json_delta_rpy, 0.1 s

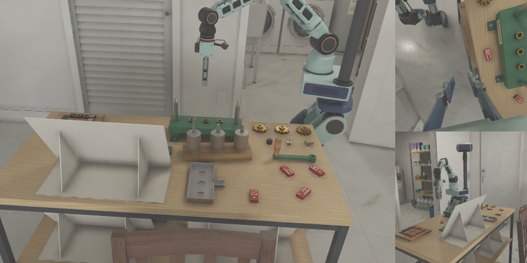R 532 334 159, 1 0 -100, -22 98 0, 40. Base. Camera 175 1818 794, 21 -83 -51, -96 -27 3

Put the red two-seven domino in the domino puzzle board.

{"base": {"forward": -2.1, "left": 0.4, "turn_left": -0.1}}
